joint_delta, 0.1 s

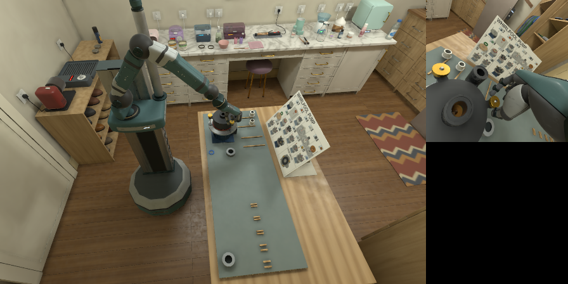R joints -78 28 104 11 0, 172 582 1070, 0 0 -100, 21 98 0, 9, tips 2 30 124, 27 64 125, 6 45 71. Torso joints 720. Base. Camera 985 396 1921, -62 6 -78, 10 99 0

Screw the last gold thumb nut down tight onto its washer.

R500500500500500499t497501500i503499500m500500500 B500500500
